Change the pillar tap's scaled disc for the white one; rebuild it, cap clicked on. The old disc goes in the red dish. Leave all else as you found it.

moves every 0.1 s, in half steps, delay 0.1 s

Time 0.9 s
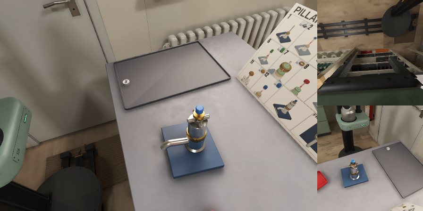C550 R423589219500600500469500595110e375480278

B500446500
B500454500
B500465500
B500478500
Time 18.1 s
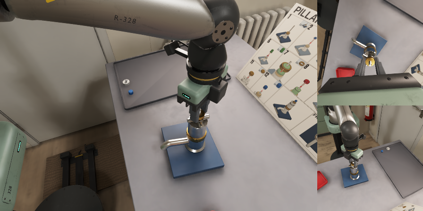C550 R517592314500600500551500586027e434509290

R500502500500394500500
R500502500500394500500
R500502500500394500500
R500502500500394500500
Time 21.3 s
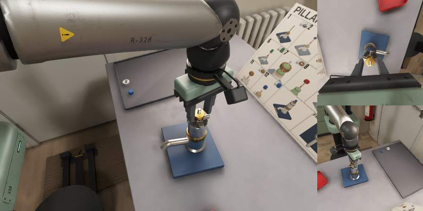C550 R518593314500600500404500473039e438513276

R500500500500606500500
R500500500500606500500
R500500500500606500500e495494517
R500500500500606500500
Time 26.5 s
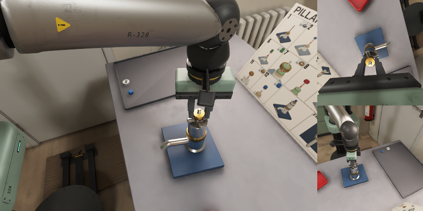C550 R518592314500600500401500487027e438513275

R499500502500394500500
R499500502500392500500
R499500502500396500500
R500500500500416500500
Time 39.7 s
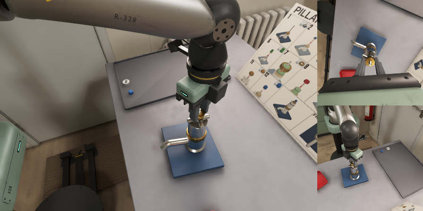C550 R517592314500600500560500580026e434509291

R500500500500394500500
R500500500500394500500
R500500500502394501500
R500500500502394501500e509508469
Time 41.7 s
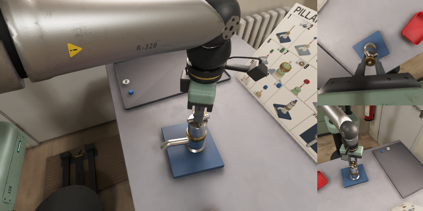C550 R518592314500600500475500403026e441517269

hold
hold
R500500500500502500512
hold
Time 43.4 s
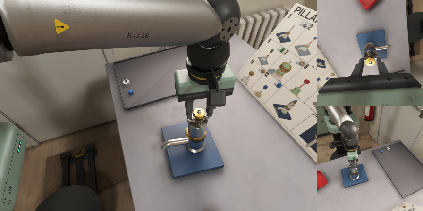C550 R518592314500600500401500511038e437512278

R500500500500604500500
R500500500499604502500
R500500500499604502500
R500500500500604500500e495494517
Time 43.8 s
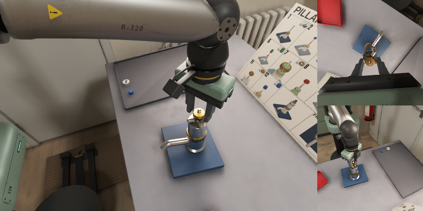C550 R518592314500600500439500579038e436510283

R500498500500606500500
R500500500500604500500
R500500500500604500500
R500500500500604500500
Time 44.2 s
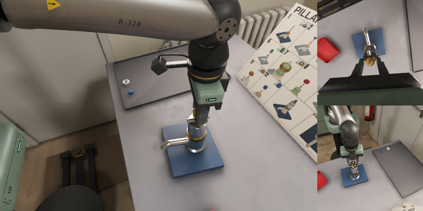C550 R517592314500600500514500599038e434509288

R500500500500604500500
R500500500500604500500
R500500500500604500500
R500500500500604500500
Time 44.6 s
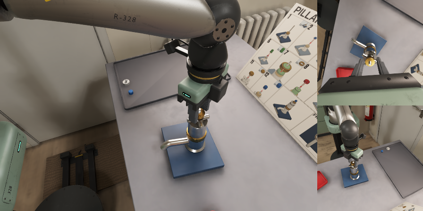C550 R518592314500600500581500559038e433508294

R500500500500604500500e497498518
R500500500500604500500
R500500500500606500500
R499500502500602500500
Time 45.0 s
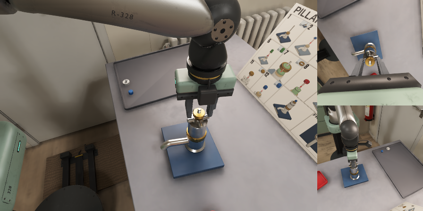C550 R518592314500600500599500483038e432508298

R500500500500582500500
R501500498500558500500
R500502500500530500500
R500502500500510500462
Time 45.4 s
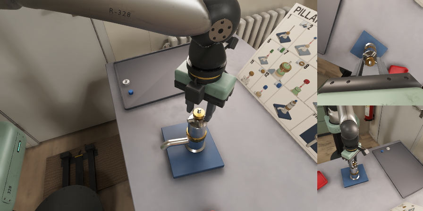C550 R518592314500600500575500434038e431509301

hold
hold
hold
R500500500500496500500
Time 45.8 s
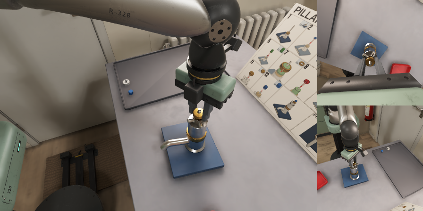C550 R518592314500600500574500432026e431509301

R500500500500476500500
R500500500500454500500
R500500500500428500500
R500500500500406500500
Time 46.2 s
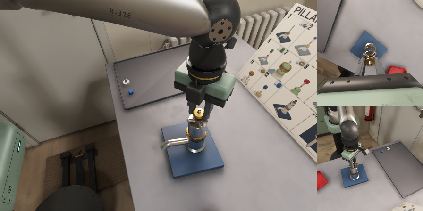C550 R518592314500600500588500453026e432508299

R500500500500396500500
R500500500500396500500
R500500500500396500500e506500471
R500500500500396500500
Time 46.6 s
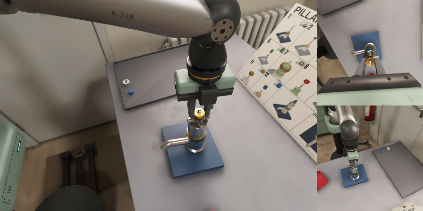C550 R517592314500600500596500529026e433508294

R500498500500396500500
R500498500500396500500
R502500501500394500500
R502500501500394500500
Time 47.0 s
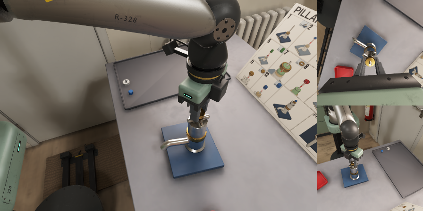C550 R517592314500600500546500589026e434509289

R502500501500396500500
R502500501500396500500
R502500501500396500500
R502500501500396500500e506508471
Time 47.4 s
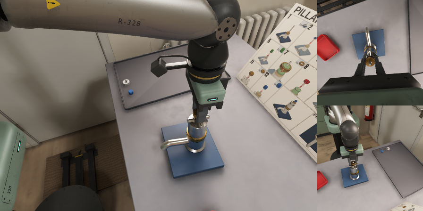C550 R517592314500600500469500595026e435510284

R502500501500394500500
R502500501502396501500
R501500502502396501500
R501498502500396500500
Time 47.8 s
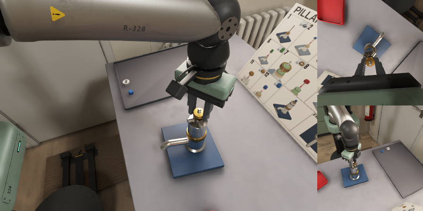C550 R517592314500600500410500544026e437511279

R501498502502396501500
R499498502502394501500
R499498502500394500500
R499500502500396500500
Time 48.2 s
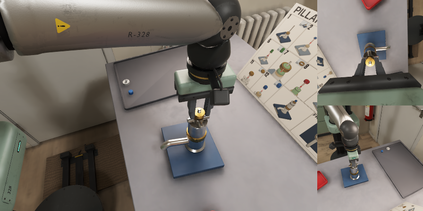C550 R518591314500600500406500465026e439513274

R499498502502396501500e510516474
R500496500502400501500
R500496500500418500500
R499498502500440500500
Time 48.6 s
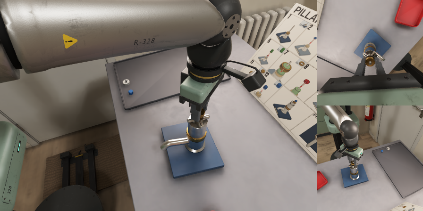C550 R518591314500600500456500410026e440516270

R500500500500468500500
hold
hold
R500492500
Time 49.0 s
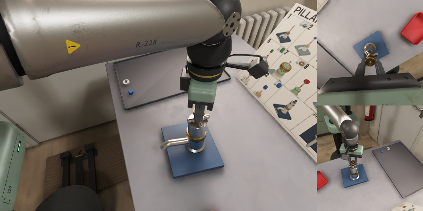C550 R518591314500600500475500403026e441517269

R500482500
R500466500
R499452504
R493446517500506500500
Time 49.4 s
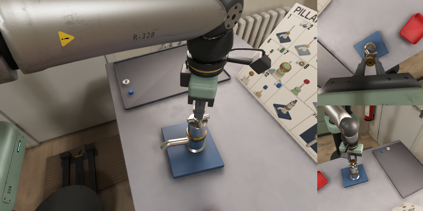C550 R518585314500600500475500403026e439515270

R486448533500512500500
R476472560500522500500
R468500582500530500500
R463520591500532500500e500498544
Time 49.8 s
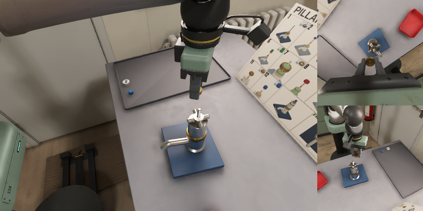C550 R514577324500600500463500407026e437511277

R463528591500534500500e502504544
R463532591500534500500
R463534591500532500500
R463536591500532500500
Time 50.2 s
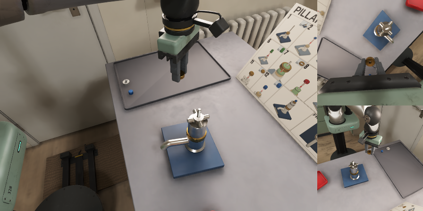C550 R505583344500600500440500420026e437512288

R465538590502532501500
R465536590502532501500
R463536589500534500500
R463538589500534500500
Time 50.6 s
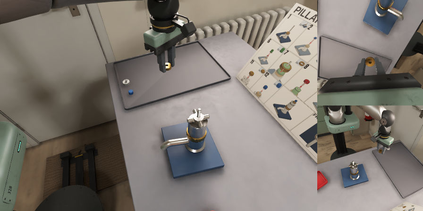C550 R497592364500600500422500437026e437516301

R463538589500532500500
R466538588500532500500
R465538590500532500500
R463538589501532498500
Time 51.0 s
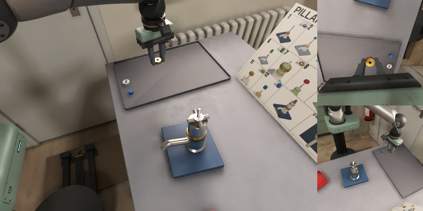C550 R490600384499600500409499459026e436523316

R463538589501532498500e492542564
R464538587500532500500
R467540584500532500500
R470550575500526500500
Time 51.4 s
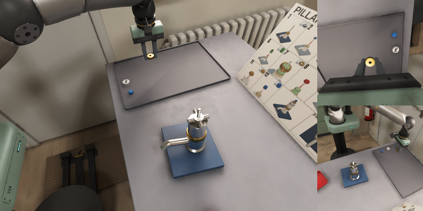C550 R482609403500600500402500482026e433533331

R477558558502520501500
R489560532502512499500
R495552511
R499538502
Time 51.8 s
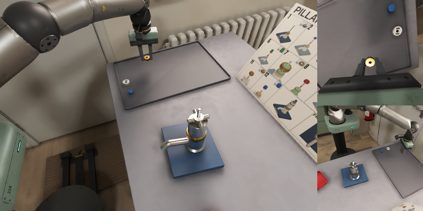C550 R477621414500600500400500495026e431543339

R500524500500500500500
R500510500
hold
hold
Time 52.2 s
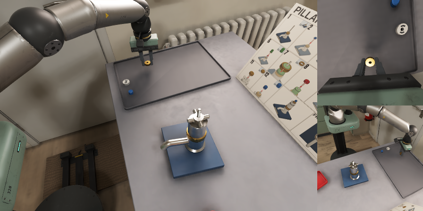C550 R477626414500600500400500495026e432544339

hold
R500510500
R500520500
R499524502
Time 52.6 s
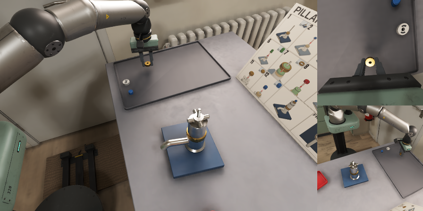C550 R477628414500600500400500495026e432545339

R499522502
R502516501
R502510501
R500506500
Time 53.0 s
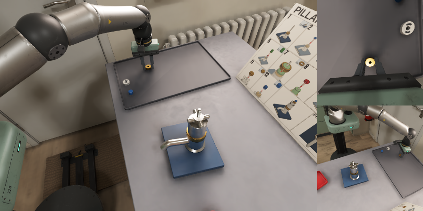C550 R478632414500600500400500495026e432548340

hold
hold
R500502500500500500517
hold
hold
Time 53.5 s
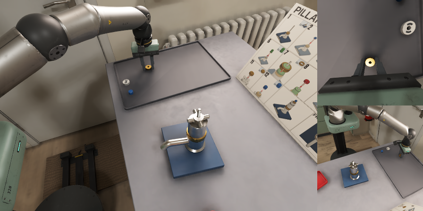C550 R477632414500600500400500495043e432548340

hold
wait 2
R500486500
R500468500
R501442498
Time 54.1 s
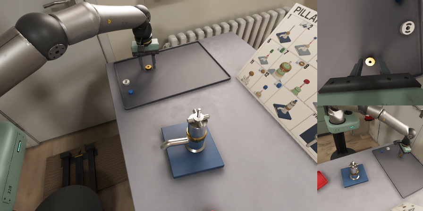C550 R477629414500600500400500495043e432546340

R502422494500504500500
R510420472499512502500
R519430449499520502500
R530444427500528500500
